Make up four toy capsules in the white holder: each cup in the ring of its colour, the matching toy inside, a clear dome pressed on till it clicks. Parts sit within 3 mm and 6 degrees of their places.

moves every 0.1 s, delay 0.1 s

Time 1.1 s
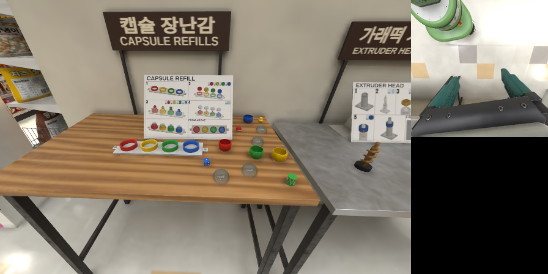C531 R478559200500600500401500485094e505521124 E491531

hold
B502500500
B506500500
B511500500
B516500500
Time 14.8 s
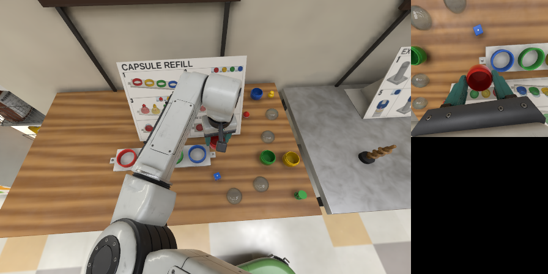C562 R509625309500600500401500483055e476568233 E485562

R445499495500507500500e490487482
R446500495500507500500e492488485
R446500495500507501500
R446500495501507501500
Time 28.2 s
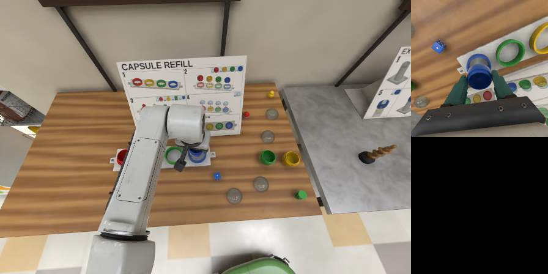C562 R494631304503599517402500518055e474569213 E485562

R501518501
R500520501
R500516500
R500510500500500500515
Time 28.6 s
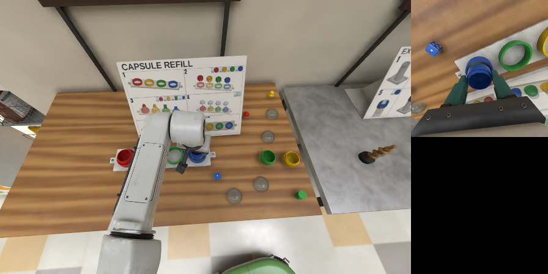C562 R494639305503599517402500518055e476573214 E485562

hold
R500501500
hold
hold
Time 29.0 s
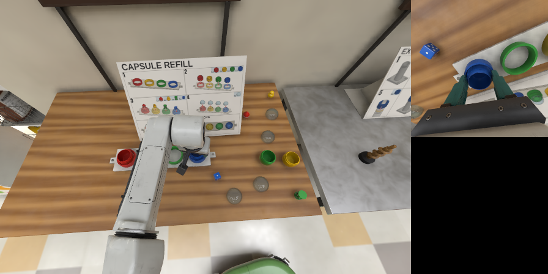C562 R494641305503599517402500518055e477574214 E485562

hold
hold
hold
R504488500500502500500
R511477499500504500504
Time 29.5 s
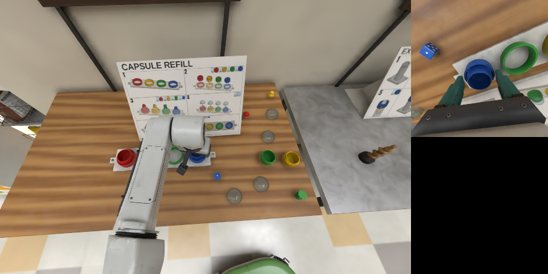C562 R494641305503599517402500518070e477574214 E485562

R526474498501509500500
R541479498500513500500e495492509
R548487498499516500500e497493517
R548494497498518500500
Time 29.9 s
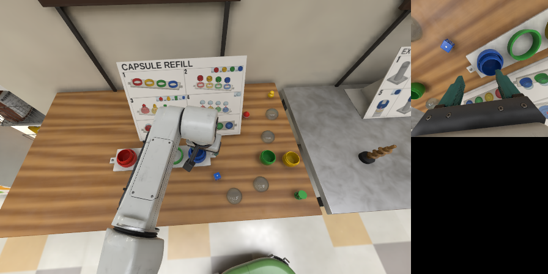C562 R504632304505598517404500530070e475571216 E485562

R546498497496519501500
R545499497495519503500
R544500498495519503500
R543500497495518504500
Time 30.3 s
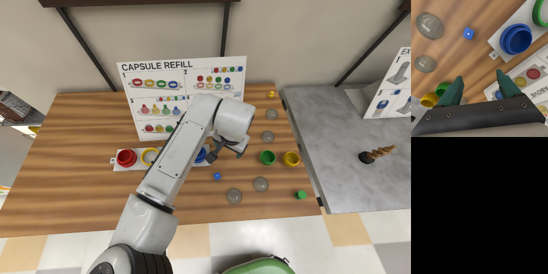C562 R524631303506599510416499555074e476570227 E485562

R544500497495518504500
R547500497496519504500
R550503497497518503500
R549506497498516502500e523504541
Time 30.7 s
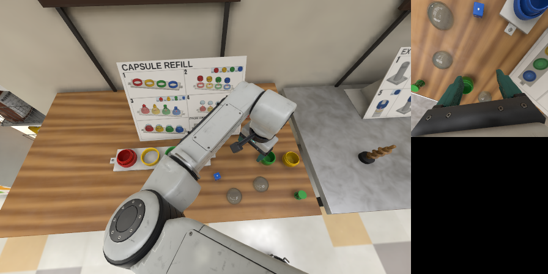C562 R544631301502600502435500576074e481570245 E485562

R538510498499512501500
R525512499500507500500
R512508499500503500500
R504503499
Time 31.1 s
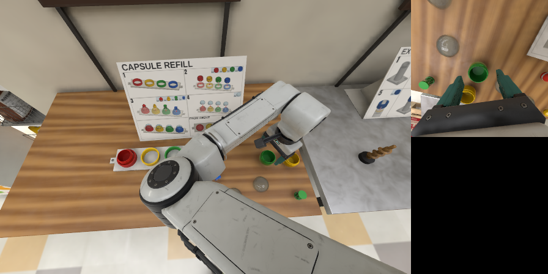C562 R560635301500600500450500586074e489572258 E485562

hold
hold
R499508500
R499517500
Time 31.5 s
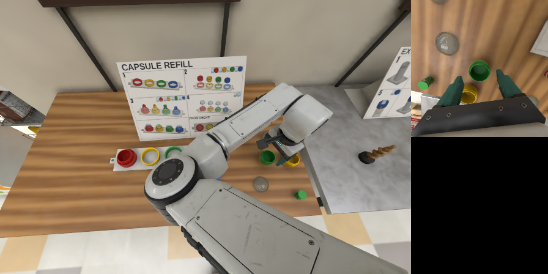C562 R561636300500600500450500587074e490573259 E485562

R499520500
R500518500500500500475
R500512500
R500505500
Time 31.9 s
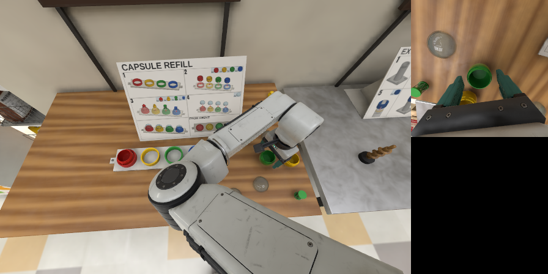C562 R561643300500600500450500587074e491576257 E485562

hold
hold
hold
hold
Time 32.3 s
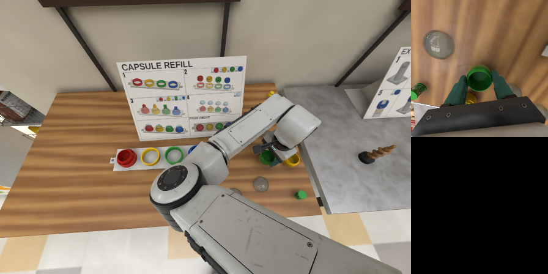C562 R561645300500600500450500587055e491576256 E485562

R500500500500500500493
R500500500500500500504
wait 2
R499488500
R496475500
R487464500
R477461500
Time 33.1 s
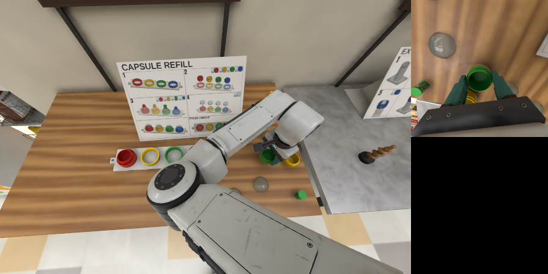C562 R560640300500600500450500587054e490574257 E485562

R465467501
R455478501
R449489501e475480470
R447497501e478482468
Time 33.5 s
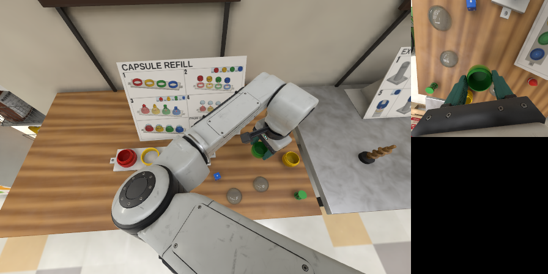C562 R546626301500600500450500587054e480565250 E485562

R446500501
R446500501
R446500502
R446500502
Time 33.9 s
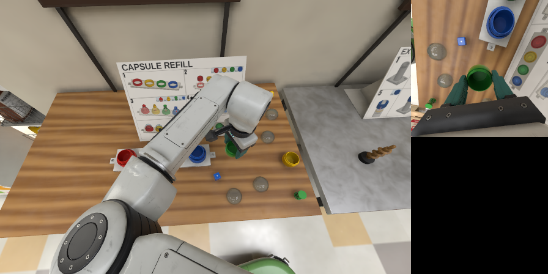C562 R523625302500600500450500587054e472559236 E485562

R446499502
R446499501
R446500501e494489485
R447502502e495490488
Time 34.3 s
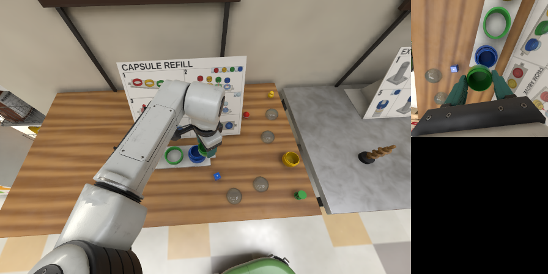C562 R499625302500600500450500587054e469555226 E485562

R448505502
R451509501
R464514500
R480517500
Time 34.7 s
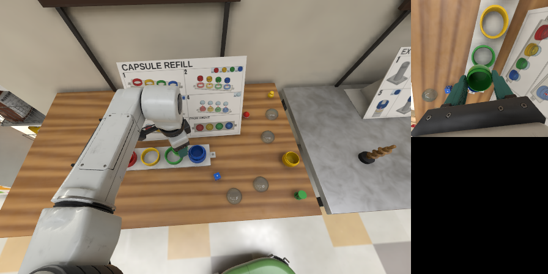C562 R477628303500600500450500587054e467553223 E485562

R492511500
R498504500
R500500500
hold
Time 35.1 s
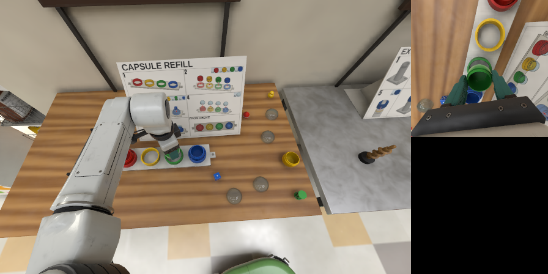C562 R471632303500600500450500587054e468555223 E485562

hold
hold
R501499500
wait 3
R500507500
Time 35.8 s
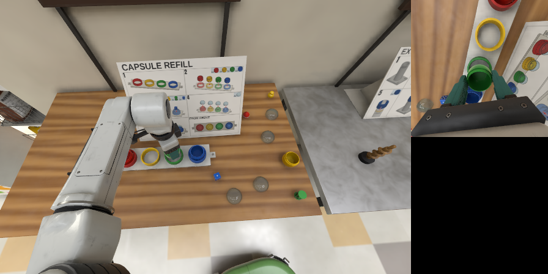C562 R471632303500600500450500587054e468555223 E485562

R500514500
R500519500
R501520500
R501516500e502505503
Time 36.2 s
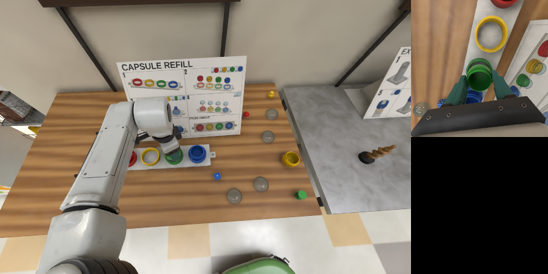C562 R471637303500600500450500587054e469558223 E485562

R500509500500500500516
R500504500
R500501500
hold
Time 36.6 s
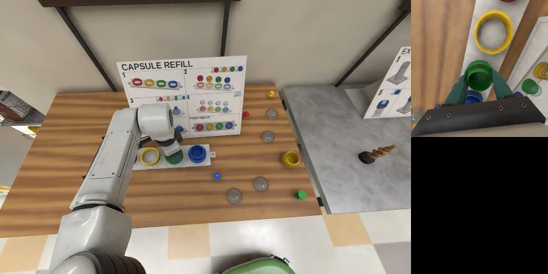C562 R471642303500600500450500587055e470559224 E485562

hold
hold
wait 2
R504488500
R510477500500499500504
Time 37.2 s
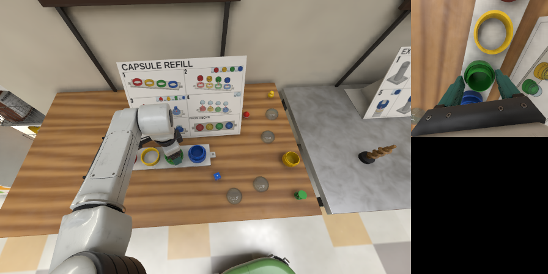C562 R471642303500600500450500587070e470559224 E485562

R524473499500498500500
R540476498500496500500
R551485498500494500500
R554493498500493500500e502503508
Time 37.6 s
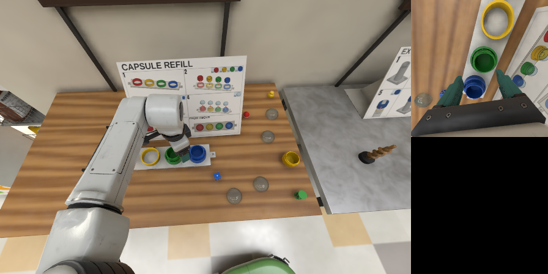C562 R482632303500600500447500585074e469556223 E485562

R556498498500493499500
R555499498499493499500
R556500497499492500500
R555500498500492500500
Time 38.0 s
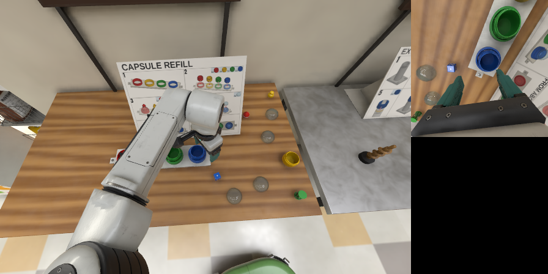C562 R505630302500600500439500579074e471559228 E485562

R556500498500491500500
R556500498500491500500e514515526
R555500498500491500500
R555499498500491499500
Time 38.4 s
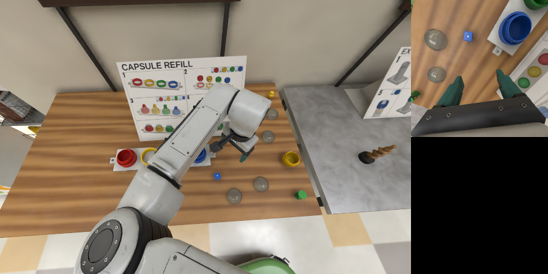C562 R529631301500600500429500570074e476566238 E485562

R556499498500492499500
R555500498500492500500
R555500498500492500500
R556500497500493500500e533517532
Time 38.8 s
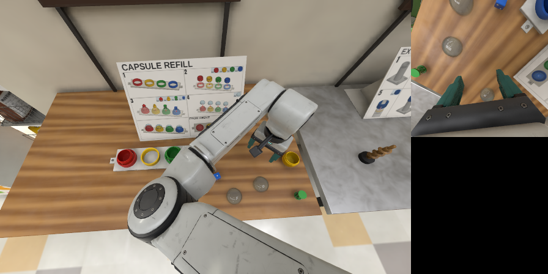C562 R553631300500600500420500560074e487575251 E485562

R555503497500494500500e536515531
R552506498500495500500e536516526
R540510499500496499500e530514517
R525513499
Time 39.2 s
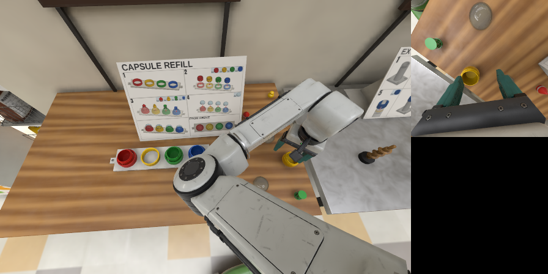C562 R577632299500600500415500553074e502582264 E485562

R511509499500499500500
hold
hold
hold
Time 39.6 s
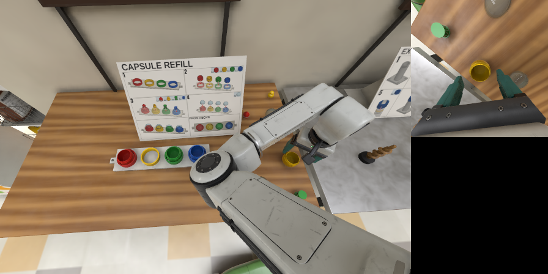C562 R584635298500600500414500551074e508585266 E485562

hold
R500508500
R499517501
R499520500
R500518500500500500475
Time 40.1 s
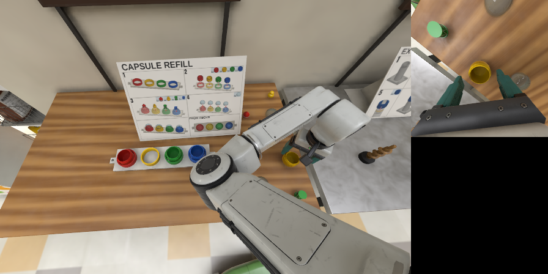C562 R583639299500600500414500551074e508586265 E485562

R501512500
R500505500
hold
R500500500
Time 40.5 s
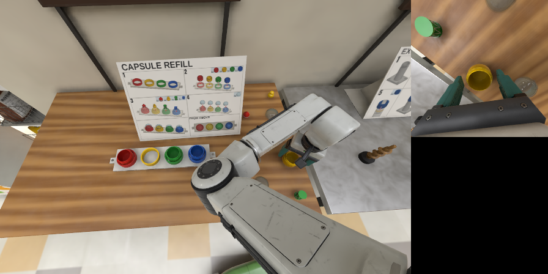C562 R583645299500600500414500551074e508587263 E485562

hold
hold
hold
hold
R499488500500500500493
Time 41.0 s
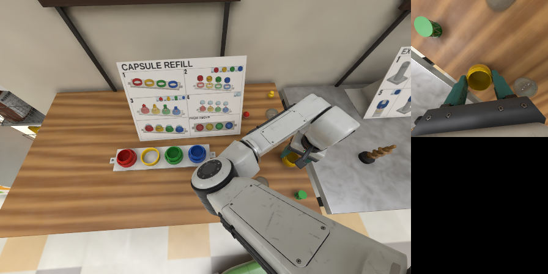C562 R583645299500600500414500551055e508587263 E485562

R496475500500499500500
R487464500500496500500e486486503
R476460500500492500500e475474505
R463467501500489500500e467474494
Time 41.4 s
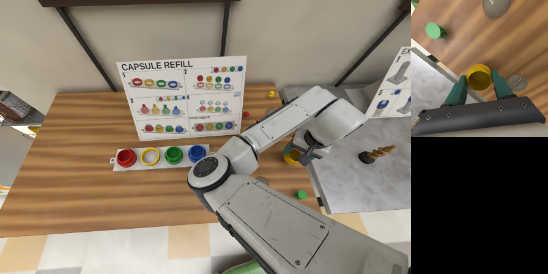C562 R581635299500600500413500548055e506584264 E485562

R453479501500487500500e466484478
R448490500499485500500e468491467
R446496500499484500500
R446499501500483500500
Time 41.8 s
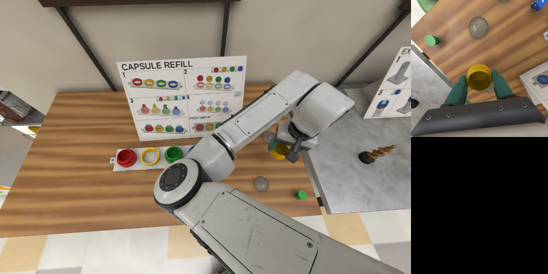C562 R562625299500600500405500531055e491576256 E485562

R446500501500483501500
R447500501500482501500
R448500501500482500500
R449500501500482500500e487494470
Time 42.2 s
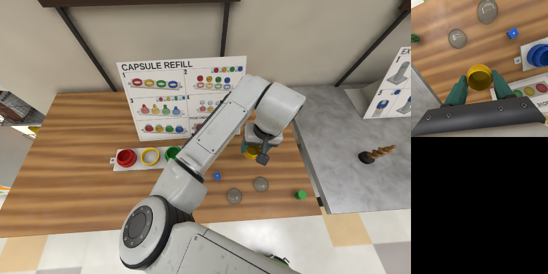C562 R539625300500600500400500505055e482575240 E485562

R450500501500482500500e489493474
R451499501500481500500
R451499501500481501500
R451500501500482501500
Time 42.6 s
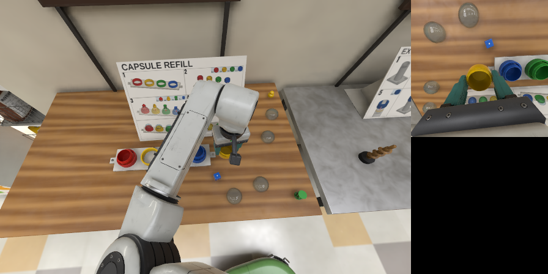C562 R517625300501600500403501478055e477572227 E485562

R449500502500482500500
R448500501500482500500e495494487
R448500501500482501500e495492490
R447499501500482501500e496493493
